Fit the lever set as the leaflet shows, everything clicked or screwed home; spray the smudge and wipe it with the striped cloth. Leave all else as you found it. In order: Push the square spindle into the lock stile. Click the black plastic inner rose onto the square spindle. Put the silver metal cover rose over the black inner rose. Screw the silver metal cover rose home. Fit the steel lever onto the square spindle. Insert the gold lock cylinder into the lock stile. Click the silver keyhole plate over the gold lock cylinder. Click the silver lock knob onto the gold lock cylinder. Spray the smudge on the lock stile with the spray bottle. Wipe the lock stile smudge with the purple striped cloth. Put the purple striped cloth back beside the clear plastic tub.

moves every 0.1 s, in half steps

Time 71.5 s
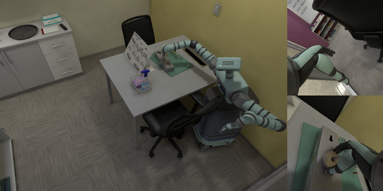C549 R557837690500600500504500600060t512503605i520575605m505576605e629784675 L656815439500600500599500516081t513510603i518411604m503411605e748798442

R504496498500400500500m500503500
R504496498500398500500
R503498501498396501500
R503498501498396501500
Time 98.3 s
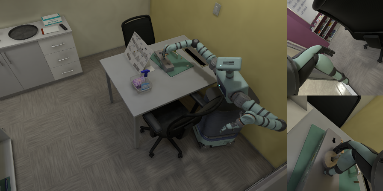C549 R557838690500600500487500599061t512503604i520576605m506577606e633783678 L656815439500600500599500516081t513510603i518411604m503411605e748797442

R502496499498444501500t500506500i500490500m500489500
R500498500500468500500t500506500i500495500m500495500
Rt500505500i500501500m500500499
R502500499t500506500i500498500m500498499
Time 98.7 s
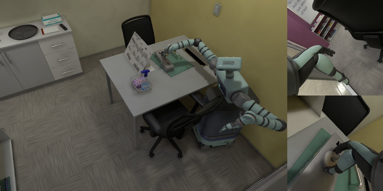C549 R557838690500600500467500594052t512507604i520571605m506572605e639783681 L656815439500600500599500516081t513510603i518411604m503411605e748797441

R502500499498502501500t501513500i499494500m500493499
R503500501498508501500t502520498i499489499m499488498
R503500501500516500500t502521497i499489499
R503500501500524500500t502521497i499488499m500488498
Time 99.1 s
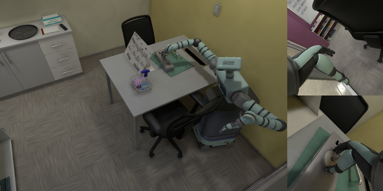C549 R557838690500600500473500596048t512509604i521569605m505570605e638783680 L656815439500600500599500516081t513510603i518411604m503411605e748797441

R501500502500530500500
R503500501502532499500t505520497m500488498
R503500501502534499500t508521497
R503500501500534500500
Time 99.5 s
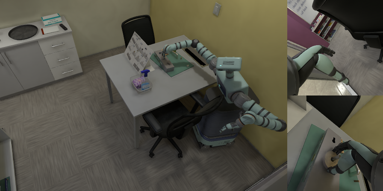C549 R557838690500600500495500600047t506509604i522568605m506570605e633784677 L656815439500600500599500516081t513510603i518411604m503411605e748797441

R503502501500534500500t512521497
R502502499500536500500t514521497m499490498
R500504500499536498500t515519498i497490499m499492499
R501508502499534498500t508514499i497493499m499493499
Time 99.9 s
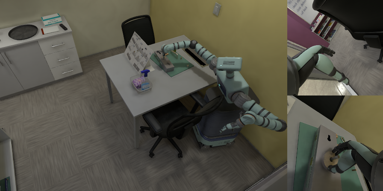C549 R557836690500600500522500598039t507515603i522567605m506568605e627784674 L656815439500600500599501516081t513510603i518411604m503411605e748797441

R500510500500534500500t506506500i498496499m499495499
R498512501500530500500t506502500i499500500m500498499
R501512502500522500500t506499501i499501500m499498500
R503512501498514501500t506497501m499499500
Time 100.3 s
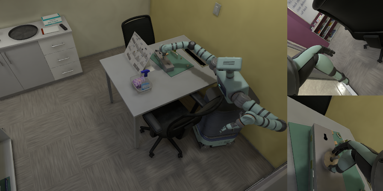C549 R557836690500600501539499592038t507516603i521565605m506568604e623785670 L656815439500600500599500516081t513510603i518411604m503411605e748797441

Rt506496501i499503500
Rt505495501i499503501m499500501
hold
R501510502t505494501i499504501
R501504502t504492501i499506501m499502501
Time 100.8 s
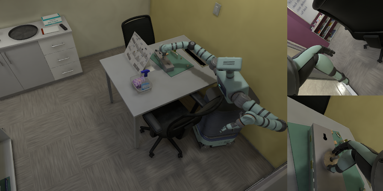C549 R557836690499600501540500592039t509515604i520565605m506568605e623785670 L656815439500600500599500516081t513510603i518411604m503411605e748797441

R503498501499500498500t503489501i500510501m499507501
R503496501499484498500t501489500i500513500m500509500
R503496503498466501500t500491500i500512500m500509500
R505494502498450501500
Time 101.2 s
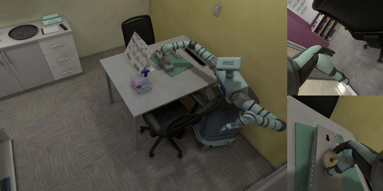C549 R557836690500600500527500596062t512502605i520577606m505577605e626784672 L656815439500600500599500516081t513510603i518411604m503411605e748797442

R504496500500438500500i500502500m500502500
R502496499500434500500
R500498500498436501500
R503498501498444501500
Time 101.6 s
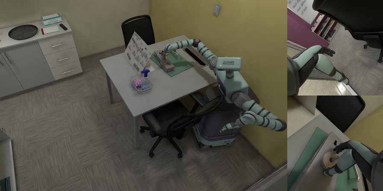C549 R557836690500600500474500596067t512499605i520579606m505579605e636783680 L656815439500600500599500516081t513510603i518411604m503411605e748797442

R503500501500458500500
R502506499500476500500
R502514499t500502500i500498500m500497500
R503510501t500508500i500493500m500492500
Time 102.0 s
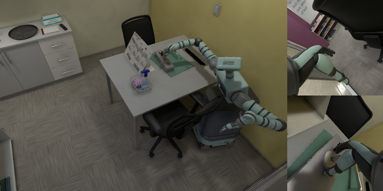C549 R557838690500600500459500591066t512500605i520579606m505578605e641783682 L656815439500600500599500516081t513510603i518411604m503411605e748797441

R503504501t500511500i500489500m500488500
Rt500511500i500489500m500490500
R502500499t501500500i500496500m500495500
Rt500502500i499500500m500498500
R502498499500502500500t501511500i499497500m500495499
